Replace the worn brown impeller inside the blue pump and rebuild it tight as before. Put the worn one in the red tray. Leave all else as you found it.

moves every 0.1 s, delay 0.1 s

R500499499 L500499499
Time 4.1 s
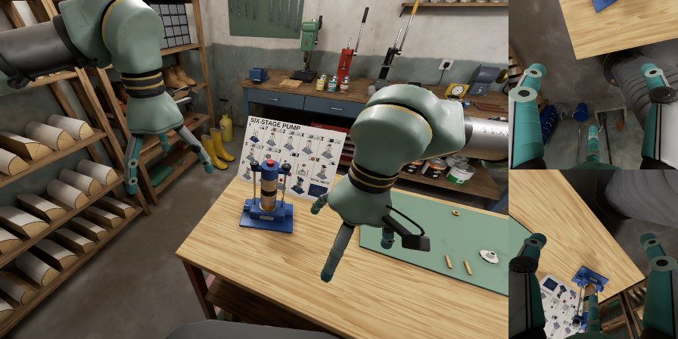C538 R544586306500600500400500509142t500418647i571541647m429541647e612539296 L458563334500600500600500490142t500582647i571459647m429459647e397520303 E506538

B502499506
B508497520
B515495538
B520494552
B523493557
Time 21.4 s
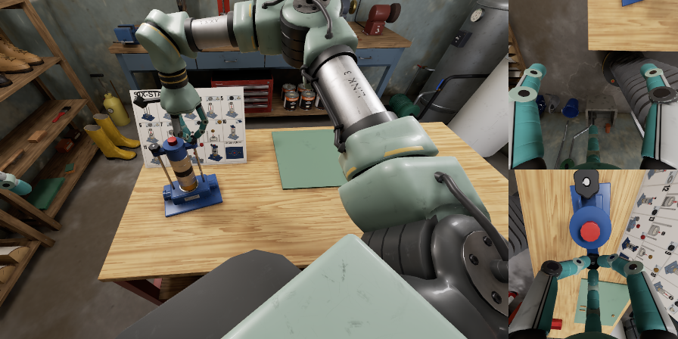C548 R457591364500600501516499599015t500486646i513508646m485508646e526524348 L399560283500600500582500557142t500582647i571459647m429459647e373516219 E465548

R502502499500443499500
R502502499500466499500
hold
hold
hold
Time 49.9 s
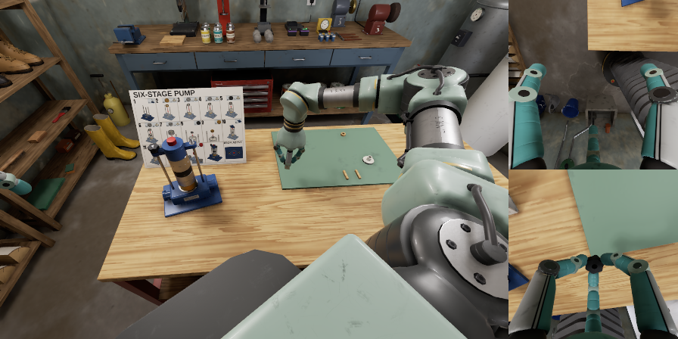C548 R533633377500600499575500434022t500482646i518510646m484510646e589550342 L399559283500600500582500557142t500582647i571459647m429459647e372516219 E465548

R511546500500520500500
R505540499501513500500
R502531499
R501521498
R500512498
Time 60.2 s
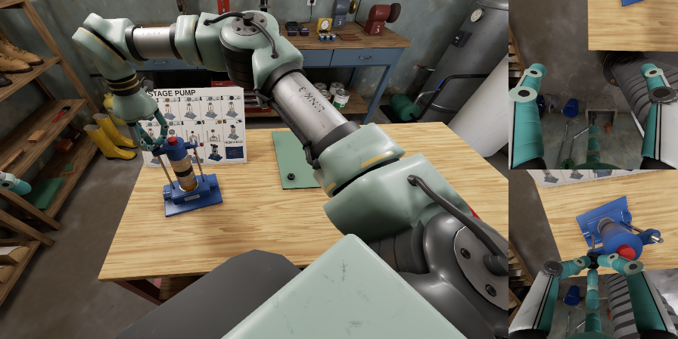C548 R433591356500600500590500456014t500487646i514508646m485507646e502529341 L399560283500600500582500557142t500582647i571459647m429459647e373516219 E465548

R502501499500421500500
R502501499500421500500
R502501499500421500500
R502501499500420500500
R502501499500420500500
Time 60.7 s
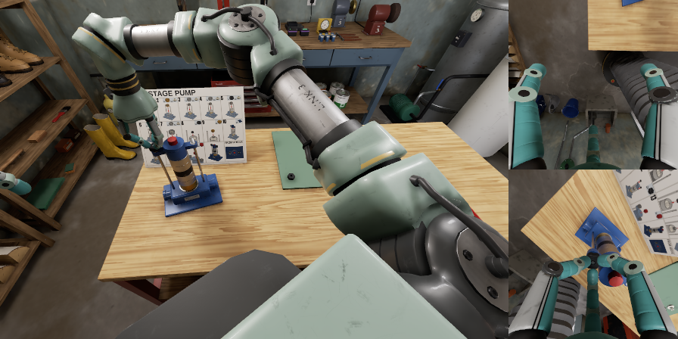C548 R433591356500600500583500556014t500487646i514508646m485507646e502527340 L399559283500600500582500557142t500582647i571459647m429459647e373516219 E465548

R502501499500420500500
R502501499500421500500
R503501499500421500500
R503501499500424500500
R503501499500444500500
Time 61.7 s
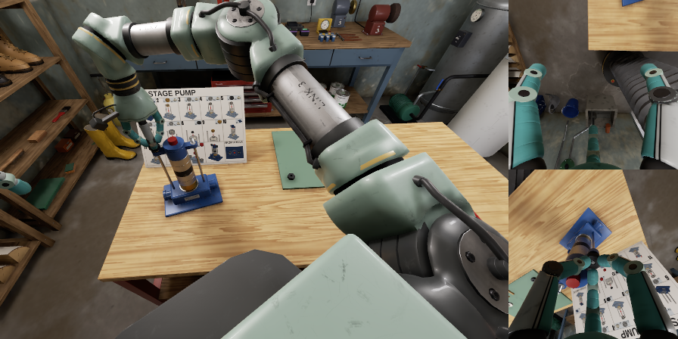C548 R433591356500600500446499584014t500487646i514508646m485507647e502525339 L399559283500600500582500557142t500582647i571459647m429459647e373516219 E465548

R503500499500499500500m520489487
R503499499500503500500t500509495i486492492m514493492
R503498499500523500500t500498499i497498497m503499497
R503497499500546500500t500490501i505503500m495504500e496507501
R502497499500565500500t500489501i506504500m493504500
R502497499500574500500i507505501m493504501
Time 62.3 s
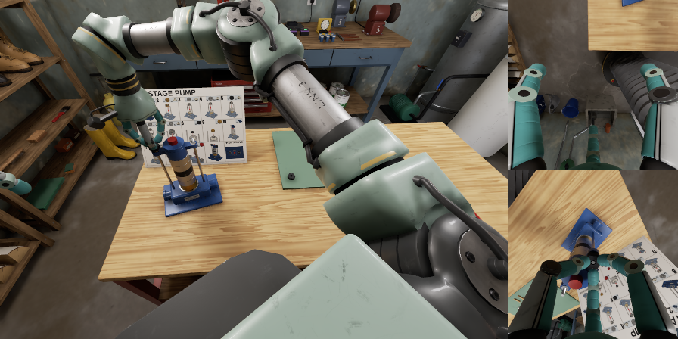C548 R433591356500600501462499593016t500484645i515508646m486508645e502525339 L399560283500600500582500557142t500582647i571459647m429459647e373516219 E465548

R502498499500578500500t500497500i504502501
R502498499500579500500i501501500m499501500
R502499499500579500500
R502499499500579500500
R502499500500579500500
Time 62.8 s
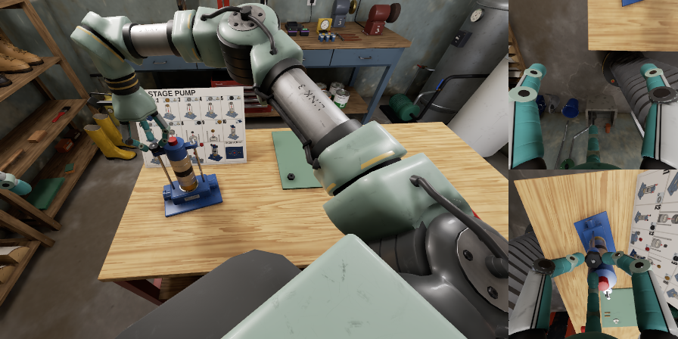C548 R433590356501600500560500580031t500476646i521512646m479512646e502527340 L399560282500600500582500557142t500582647i571459647m429459647e373516219 E465548

R502499500500579500500
R502499499501579500500
R502499499501579500500
R502498499501579500500
R502498499500579500500
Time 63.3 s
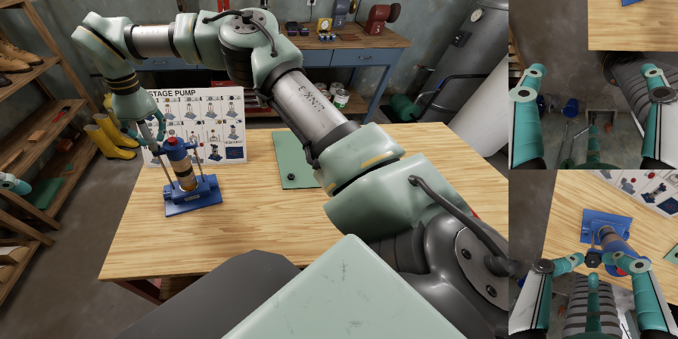C548 R433590356501600500599499487031t500476646i520512646m479512646e502529340 L399560282500600500582500557142t500582647i571459647m429459647e373516219 E465548

R502499499500579500500
R502499499500579500500
R502499499500580500500
R502499499500580500500
R501499499501579500500e497512501
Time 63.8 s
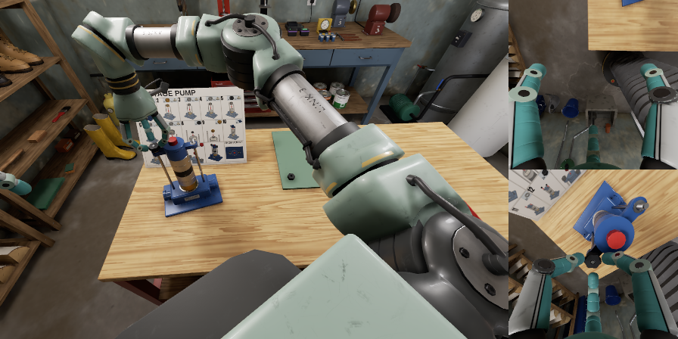C548 R433590356500600499536499407031t500476646i520512646m479512646e503530341 L399560282500600500582500557142t500582647i571459647m429459647e373516219 E465548

R501499499501579500500
R502499499500579500500
R502499499500579500500
R502499499500579500500
R502499499500579500500
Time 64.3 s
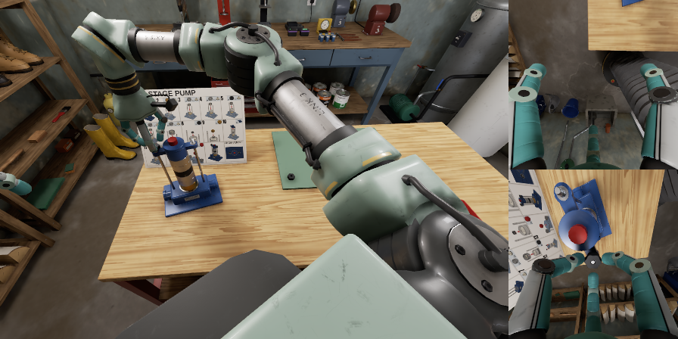C548 R433590356500600500436500423031t500476646i520512646m479512646e503534342 L399560282500600500582500557142t500582647i571459647m429459647e373516219 E465548

R502500500500580500500
R502501499500576500500
R502501500500556500500
hold
hold
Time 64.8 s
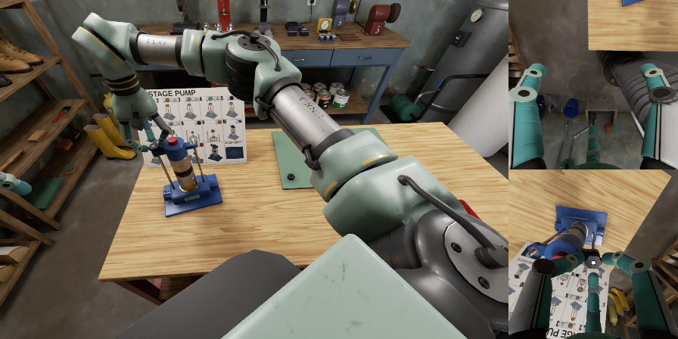C548 R433591356500600500401500514031t500476646i520512646m479512646e503537342 L399560282500600500582500557142t500582647i571459647m429459647e373516219 E465548

hold
hold
hold
R502500499500493500500t500504500i497498500m503498500
R501501498500487500500t500505500i496498500
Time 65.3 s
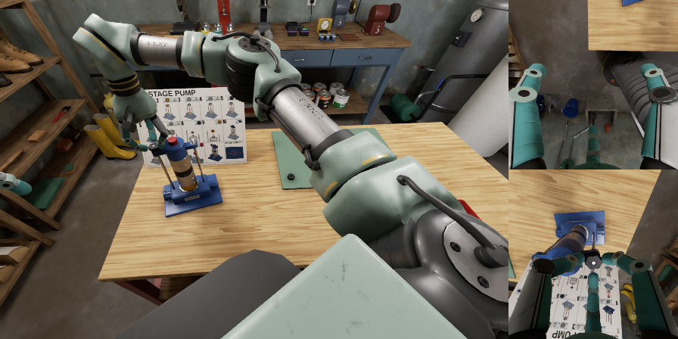C548 R433591356500600500403500525031t500476646i520512646m479512646e503538343 L399560282500600500582500557142t500582647i571459647m429459647e373516219 E465548

R501500498500487500500i496498500m504498500
Rt500505500i496498500m504498500
R502499499t500505500i501500500m504498500
R502499499500498500500t500499500i501500500m501499500
Rt500505497i492495496m507496496
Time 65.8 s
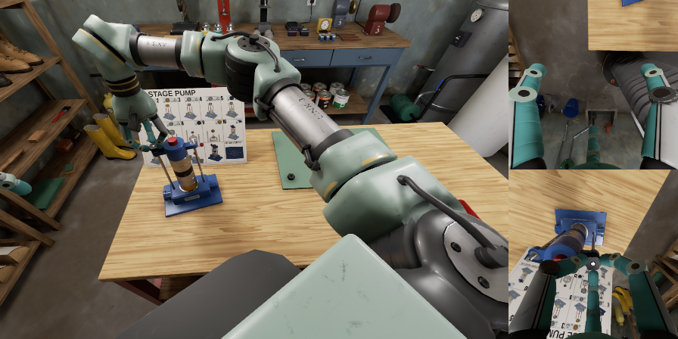C548 R433591356500600500401500513022t500482647i517510647m483510647e502537342 L399560282500600500582500557142t500582647i571459647m429459647e373516219 E465548

R502500499500496500500i492495497
R502500499500477501500t500506498
R502500499500455500500i494497498m506497498
R503500500500437500500t500504499i494496497m507497497
R502500500500428500500t500504498i493495496m509496496
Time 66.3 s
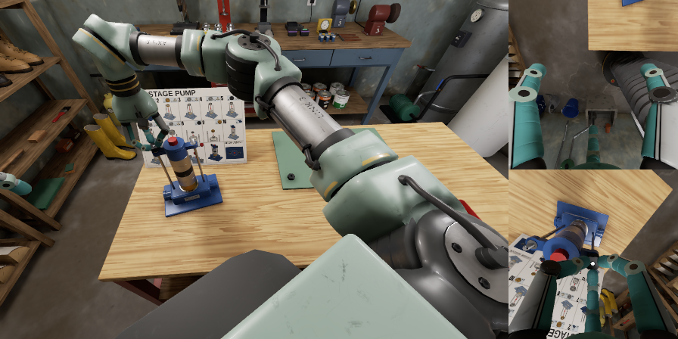C548 R433591356500600500401500486015t500486645i513508646m485508646e503537343 L399560283500600500582500557142t500582647i571459647m429459647e373516219 E465548

R502501500500424500500t500505497i492495495m510495495
R502501500500423500500t500506497i491494495m511495495
R502501500500422500500t500507497i489494494m512494494
R502501500500422500500t500508496i488493493m513494493
R501501500500422500500
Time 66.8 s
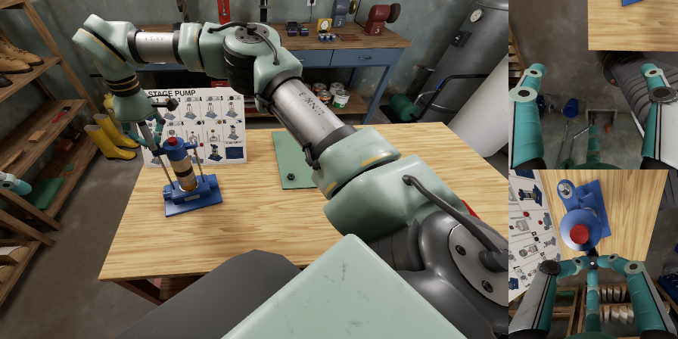C548 R433591356500600500459500409015t500486645i513508645m485508645e502533342 L399560283500600500582500557142t500582647i571459647m429459647e373516219 E465548

R501501500500422500500t500510495i486492492m515493492
R501501499500422500500i485491491m516492491
R501501499500422500500t500511495i484491491m517491491
R501501499499422500500t500512494i483490490m518491490
R501501499499422500500
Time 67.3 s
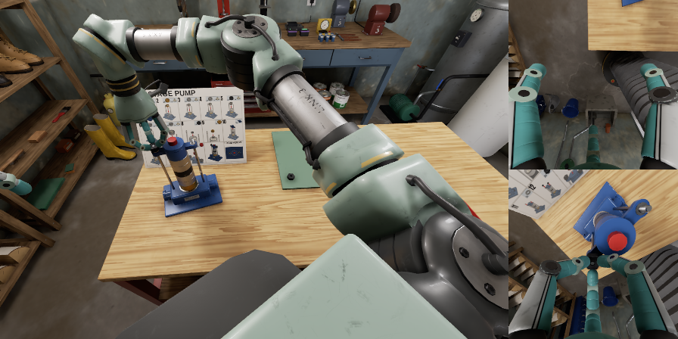C548 R433591356500600500558500419015t500486645i513508645m485507646e502530341 L399560283500600500582500557142t500582647i571459647m429459647e373516219 E465548

R501501498499422500500t500513493i483490489m519490489
R501501498500422500500
R501501498500422500500
R501501498500422500500
R501501497500422500500
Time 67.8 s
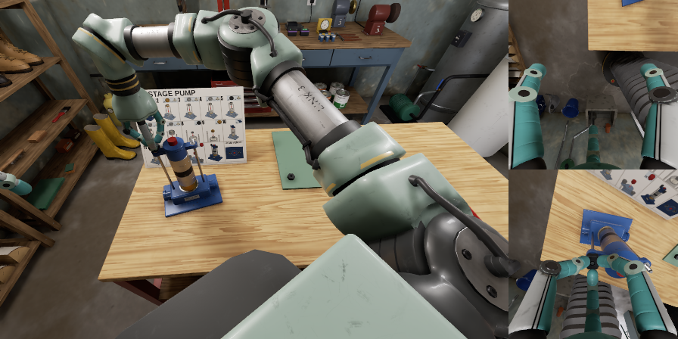C548 R433591356500600500600500509015t500486645i513508646m485507646e502528340 L399560283500600500582500557142t500582647i571459647m429459647e373516219 E465548

R502501497500422500500
R502501497499422500500
R502501497499422500500
R502501497499422500500
R502501497500422500500
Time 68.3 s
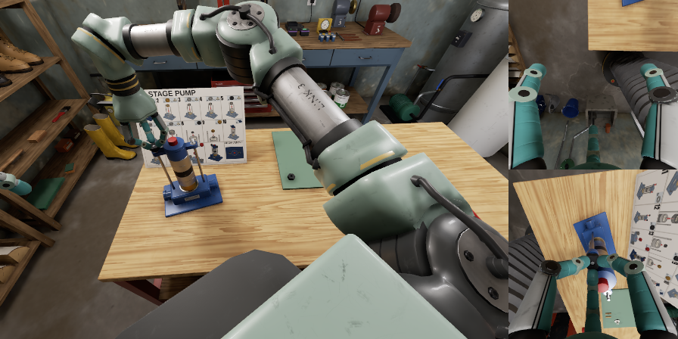C548 R433591356500600500543500590015t500486645i513508646m485508646e502526339 L399560282500600500582500557142t500582647i571459647m429459647e373516219 E465548

R503501498500422500500
R503501498500426500500
R503501498499446499500
R503501498499468499500
hold
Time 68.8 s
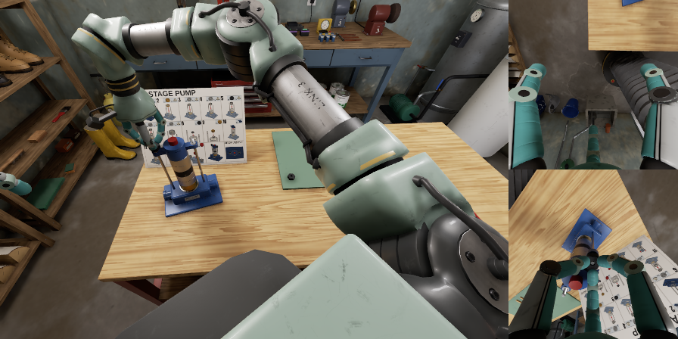C548 R433591356500600501454499589015t500486645i513508646m485508646e502525339 L399560282500600500582500557142t500582647i571459647m429459647e373516219 E465548

hold
R503502499500498500500
hold
hold
R503500499m518491489
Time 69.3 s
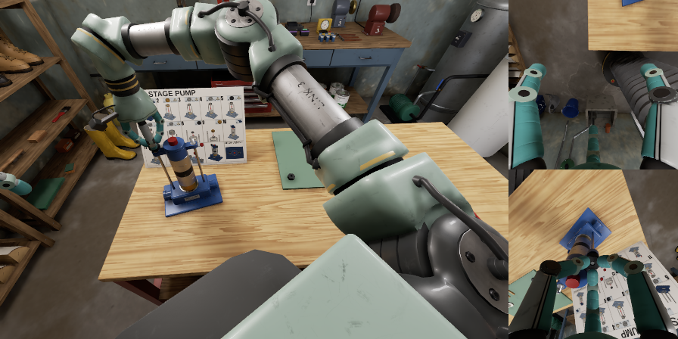C548 R432591356500600501447499585015t500486645i513508646m485508646e502525339 L399560283500600500582500557142t500582647i571459647m429459647e373516219 E465548

R503499499499504500500t500508496i488493493m513494493
R503498499499524500500t500498500i499499498m503499498
R503497499500546500500t500492502i506503501m496504501
R503497498500565500500t500490502i507504501m494504501e497508501
R503497498500573500500i507505502m493504502
R502498499500577500500t500497500i504502501m496502501
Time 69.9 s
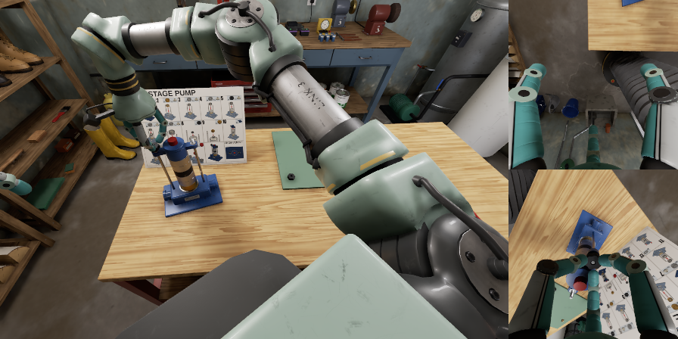C548 R433590356500600500482500598024t500479646i517510646m483510646e502525339 L399560282500600500582500557142t500582647i571459647m429459647e373516219 E465548

R502498500500578500500i501501500m499500500
R501499500500579500500
R502499499500579500500
R502499499500579500500
R502499499500578500500
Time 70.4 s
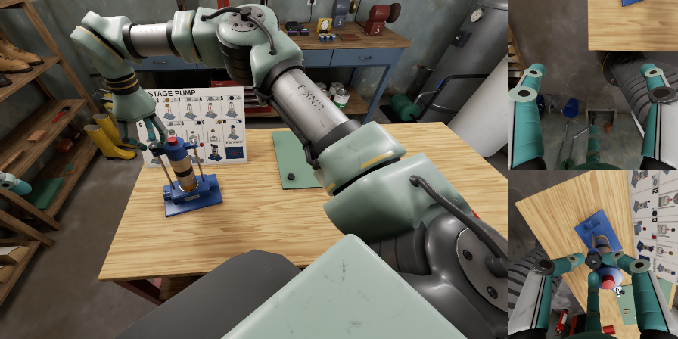C548 R433590356501600500576500565031t500477646i520512646m480512647e502527340 L399560282500600500582500557142t500582647i571459647m429459647e373516219 E465548

R502499499501578500500
R502499499501579500500
R502499499500579500500
R502499500500579500500
R502499500500579500500
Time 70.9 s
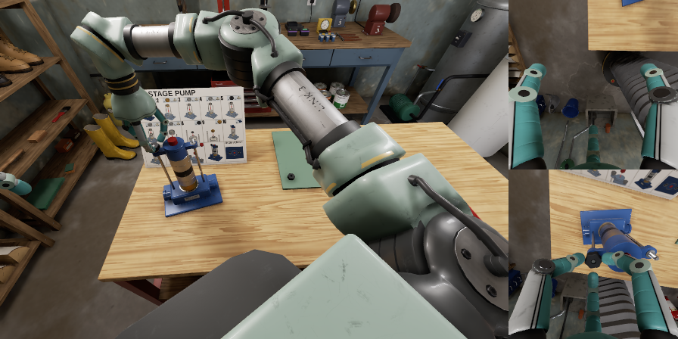C548 R433590356500600500594500465031t500477646i520512646m480512647e502529340 L399560282500600500582500557142t500582647i571459647m429459647e373516219 E465548

R502499499500579500500
R502499499500578500500
R502499498500578500500
R502498499500578500500
R502498499500579500500
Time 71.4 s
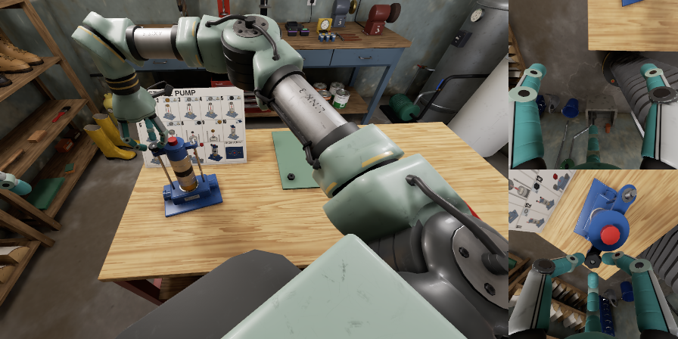C548 R433590356500600499516500401031t500477646i520512646m480512647e503531341 L399560282500600500582500557142t500582647i571459647m429459647e373516219 E465548

R502499499500579500500e497511501
R502499499500579500500
R502499499500579500500
R502499500500579500500
R502500500500579500500
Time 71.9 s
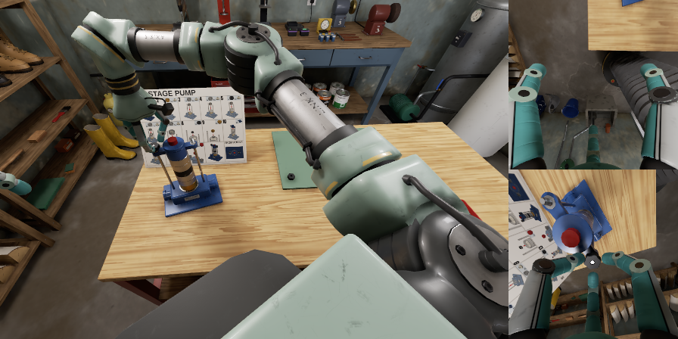C548 R433590356500600500421500438031t500477646i520512646m480512647e503533342 L399560282500600500582500557142t500582647i571459647m429459647e373516219 E465548

R502501499500575500500
R502501499500555500500
R502500499500532500500
hold
hold
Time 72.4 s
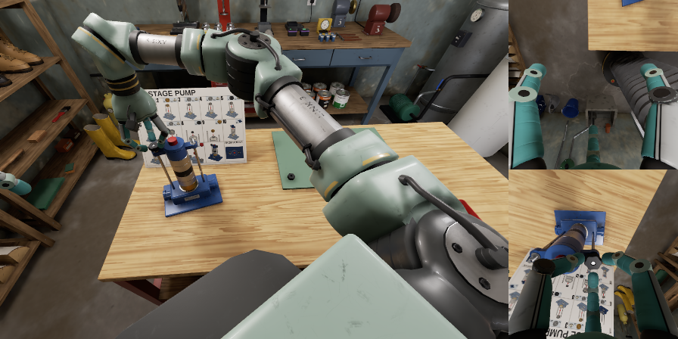C548 R433591356500600500402500520031t500477646i520512646m480512647e503536342 L399560282500600500582500557142t500582647i571459647m429459647e373516219 E465548

hold
hold
R502500500t500504500i497498500m504498500
R502501500t500505500i496498500
Ri496498500m504498500
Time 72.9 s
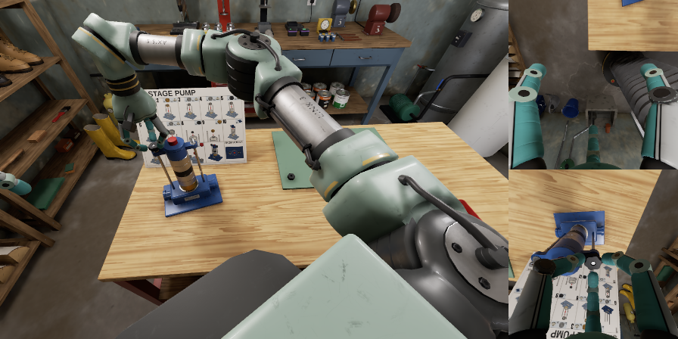C548 R433591356500600500403500524028t500478646i519511646m481511647e503536342 L399560282500600500582500557142t500582647i571459647m429459647e373516219 E465548

Rt500505500i496498500m504498500
Rt500501500i500499500m501500500
R502500499500496500500t500505497i493496496m507496496
R502500499500477500500t500505497i493496496
R501500499500454500500t500506498i492496497m508495497
R502500499500435500500i494496498
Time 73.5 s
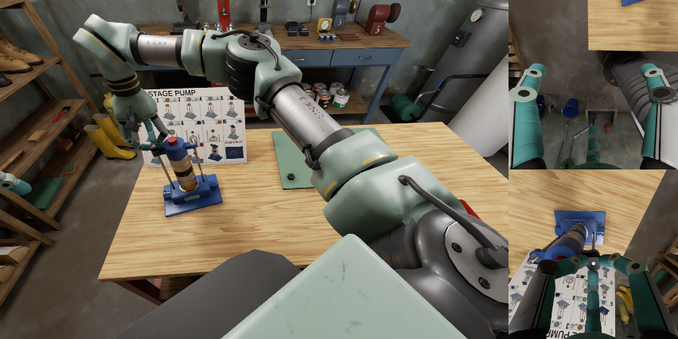C548 R433591356500600500401500513017t500484645i514509645m485508645e503536343 L399560283500600500582500557142t500582647i571459647m429459647e373516219 E465548

R502501499500425500500i494496498m507497498
R502501499500422500500t500503499i493496497m508497497
R502501499500421500500t500504498i492495496m510496495
R502501499500421500500t500505498i491494496
R502501499500420500500t500506497i490494495m512495494
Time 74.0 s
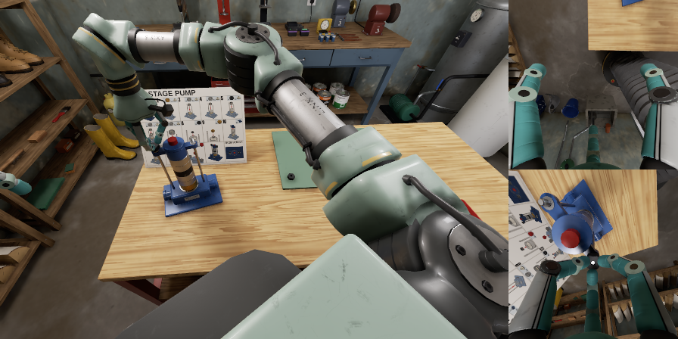C548 R433591356500600500434500425015t500486645i514508646m485507646e503533342 L399560283500600500582500557142t500582647i571459647m429459647e373516219 E465548

R502501499500420500500t500507497i489493494m513494494
R502502500500420500500t500508496i488493493m514494493
R502502500500420500500t500509496i487492493m515493492
R502502500500420500500t500510495i486492492m516493491
R502502499500420500500i485491491m517492490
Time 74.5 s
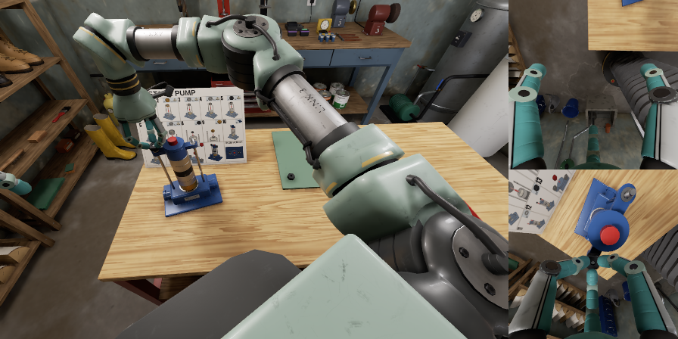C548 R433591356499600500534500406015t500486645i513508646m485506646e502530341 L399560283500600500582500557142t500582647i571459647m429459647e373516219 E465548

R502502499500420500500t500511494i484490490m518492489
R502502499500420500500t500512494i483490490m519491489
R502502499500420500500t500513493i482489489m520491488
R501502499500420500500
R501502499500420500500
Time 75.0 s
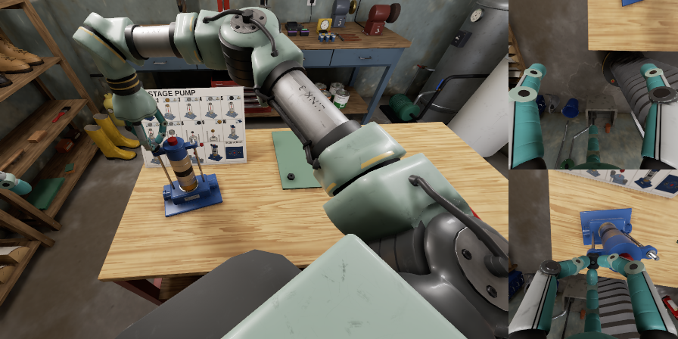C548 R433591356500600500599500484015t500486645i514508646m485506646e502528341 L399560283500600500582500557142t500582647i571459647m429459647e373516219 E465548

R502502499500420500500
R502502499500420500500
R502502499500420500500
R502502499500420500500
R502502499500420500500
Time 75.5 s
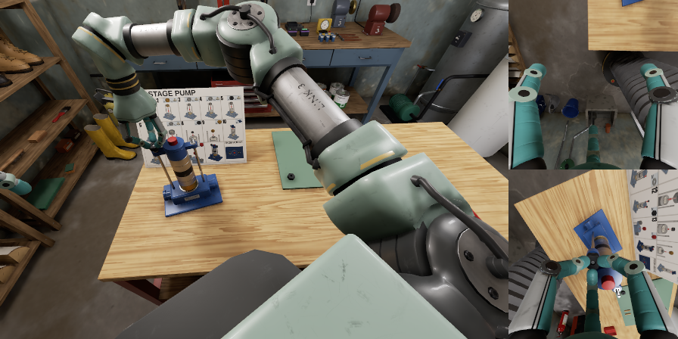C548 R433591356500600500561500579015t500486645i514508646m485506646e502527340 L399560283500600500582500557142t500582647i571459647m429459647e373516219 E465548

R502502499500420500500
R502502499500420500500
R502502499500424500500
R502502499500444500500
R502502499500467500500
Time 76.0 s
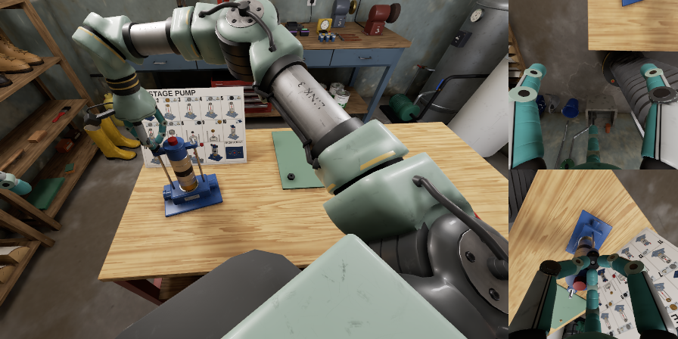C548 R433590356500600500463500593015t500486645i514508646m485506646e502525339 L399560283500600500582500557142t500582647i571459647m429459647e373516219 E465548

hold
hold
hold
hold
R502501499t500512494i483490489
R502500499500503499500t500508496i488493493m514494492
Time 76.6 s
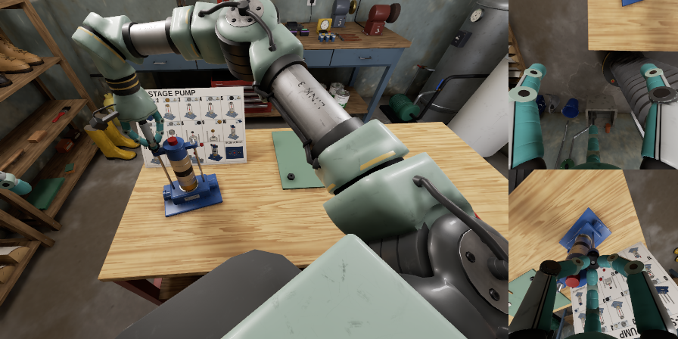C548 R433590356500600500445499584015t500486645i514508646m485507646e502525339 L399560283500600500582500557142t500582647i571459647m429459647e373516219 E465548

R502499499500522499500t500498500i498499498m503500498
R502498499500545500500t500492501i506503500m495505500
R502498499500563500500t500490502i507504501m494505501e498508501
R502497499500571500500t500490502m493505502
R502498499500574500500t500496501i503502501m497502501
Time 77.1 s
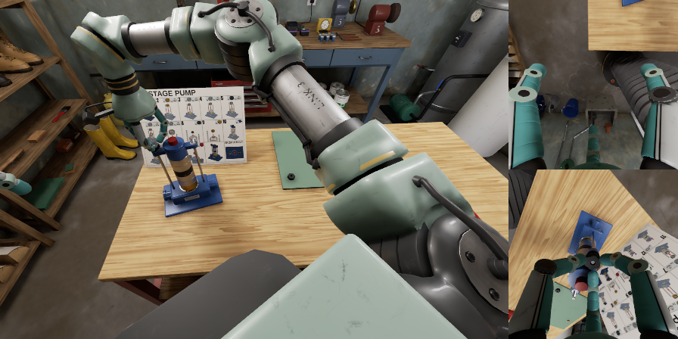C548 R433590356500600500488500599027t500478646i519511646m482510646e502525339 L399560283500600500582500557142t500582647i571459647m429459647e373516219 E465548

R502498499500576500500t500499500
R502499499500576500500t500501500
R502499499501576500500
R503499499501576500500t500501500
R502499499500576500500
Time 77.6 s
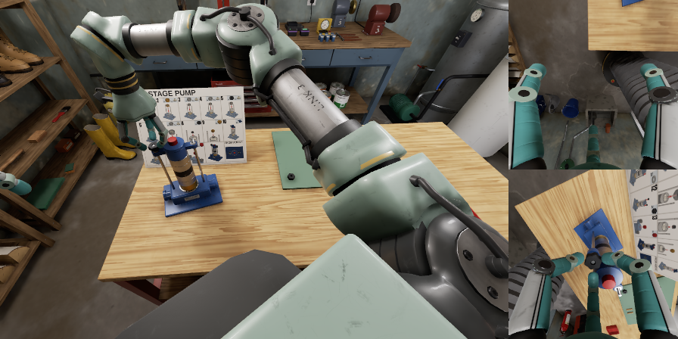C548 R433590356501600500578500563031t500476647i520512646m480512647e502527340 L399560282500600500582500557142t500582647i571459647m429459647e373516219 E465548

R502498499500576500500
R502498499500576500500
R502499499501576500500
R502499499500577500500
R502499499500577500500
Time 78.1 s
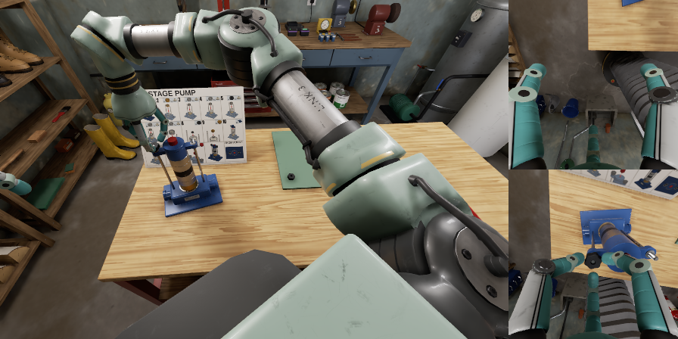C548 R433590356500600500594499466031t500476647i520512646m480512647e502528340 L399560282500600500582500557142t500582647i571459647m429459647e373516219 E465548

R502499499500576500500
R502499499500576500500
R502499499501576500500
R502499499501576500500
R502499499500576500500
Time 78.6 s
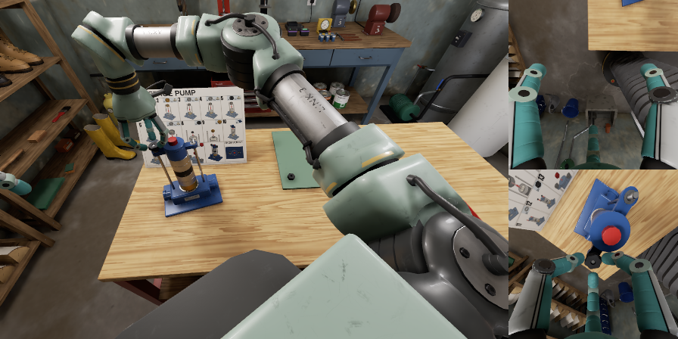C548 R433590356500600500519500402031t500476647i520512646m480512647e502530341 L399560282500600500582500557142t500582647i571459647m429459647e373516219 E465548

R502499499500576500500e497511501
R502498499500576500500
R502499500500576500500
R502499500500576500500
R502500500500577500500
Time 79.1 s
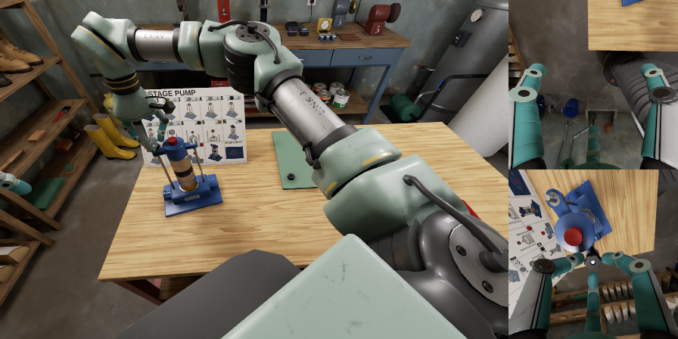C548 R433590356500600500426500433031t500476647i520512646m480512647e503533342 L399560282500600500582500557142t500582647i571459647m429459647e373516219 E465548

R502501499500573500500
R502501499500554500500
hold
hold
hold
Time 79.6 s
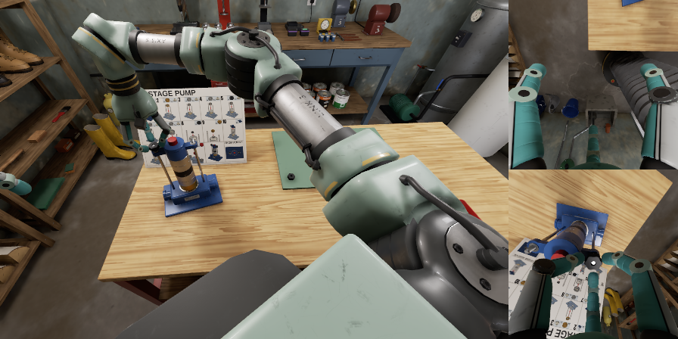C548 R433591356500600500400500502031t500476647i520512646m480512647e503535342 L399560282500600500582500557142t500582647i571459647m429459647e373516219 E465548

hold
hold
R502500499500499500500t500505500i497498500m504498500
R502501499500498500500i496498500
Rt500505500i496498500m504497500
Rt500505500i496498500m501500500
